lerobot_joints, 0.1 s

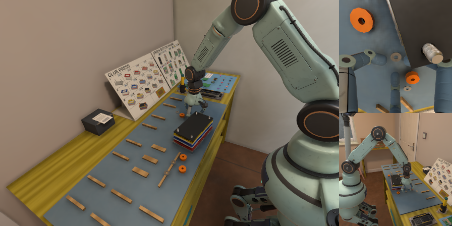R joints 19 31 107 6 33 -55, 433 -156 30, 1 0 -100, 85 52 1, 32, tips 0 -24 133, 20 12 132, -21 11 132. Torso joints 243. Base. Camera 160 536 575, 43 -70 -58, -87 -49 -5
{"j1.pos": 18.9, "j2.pos": 30.8, "j3.pos": 107.3, "j4.pos": 6.1, "j5.pos": 32.7, "j6.pos": -55.1, "grip.pos": 23, "thumb_x.pos": 0.0, "thumb_y.pos": -24.5, "thumb_z.pos": 132.8, "index_x.pos": 20.5, "index_y.pos": 12.3, "index_z.pos": 132.4, "middle_x.pos": -20.7, "middle_y.pos": 11.4, "middle_z.pos": 132.3, "t1.pos": 243.3, "forward.pos": 0.0, "left.pos": 0.0, "turn_left.pos": 0.0}

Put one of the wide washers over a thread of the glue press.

{"j1.pos": 18.8, "j2.pos": 31.4, "j3.pos": 107.4, "j4.pos": 6.2, "j5.pos": 32.0, "j6.pos": -55.2, "grip.pos": 22, "thumb_x.pos": 0.0, "thumb_y.pos": -24.1, "thumb_z.pos": 132.6, "index_x.pos": 20.6, "index_y.pos": 12.1, "index_z.pos": 132.3, "middle_x.pos": -21.0, "middle_y.pos": 11.5, "middle_z.pos": 132.5, "t1.pos": 243.3, "forward.pos": 0.0, "left.pos": 0.0, "turn_left.pos": 0.0}
